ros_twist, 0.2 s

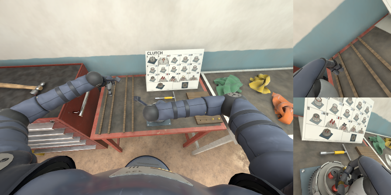R 439 -34 894, 11 6 -99, 81 -59 5, 0, tips 18 34 106, 19 56 108, 7 43 68, -10 42 60, -21 40 54. L 560 277 928, 0 0 -100, -99 -15 0, 84, tips 15 3 125, 24 -97 126, 6 -97 125, -10 -40 66, -22 -39 60. Base. Camera 122 6 1475, 58 5 -82, 8 -100 0

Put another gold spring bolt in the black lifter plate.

right_twist: {linear: {x: 0.000, y: 0.000, z: -0.006}, angular: {x: 0.00, y: 0.00, z: 0.00}}
right_gripper: {position: 0.000}
right_thumb: {thumb_x: 0.000, thumb_y: 0.000, thumb_z: 0.000}
right_index: {index_x: 0.000, index_y: 0.000, index_z: 0.000}
right_middle: {middle_x: 0.000, middle_y: 0.000, middle_z: 0.000}
right_ring: {ring_x: 0.000, ring_y: 0.000, ring_z: 0.000}
right_little: {little_x: 0.000, little_y: 0.000, little_z: 0.000}
left_twist: {linear: {x: 0.000, y: 0.000, z: 0.000}, angular: {x: 0.00, y: 0.00, z: 0.00}}
left_gripper: {position: 0.084}
left_thumb: {thumb_x: 0.000, thumb_y: 0.000, thumb_z: 0.000}
left_index: {index_x: 0.000, index_y: 0.000, index_z: 0.000}
left_middle: {middle_x: 0.000, middle_y: 0.000, middle_z: 0.000}
left_ring: {ring_x: 0.000, ring_y: 0.000, ring_z: 0.000}
left_little: {little_x: 0.000, little_y: 0.000, little_z: 0.000}
cmd_vel: {linear: {x: 0.000, y: 0.000}, angular: {z: 0.00}}
